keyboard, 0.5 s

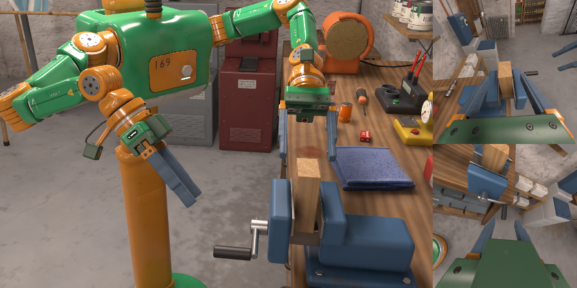R -42 376 545, 62 70 -34, -11 -35 -93, 44. L 154 336 613, -12 44 -89, -99 0 13, 70. Camera 1435, 0 46 89, 100 0 0

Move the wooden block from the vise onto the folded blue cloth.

R> s1 L> a6 f29 s55
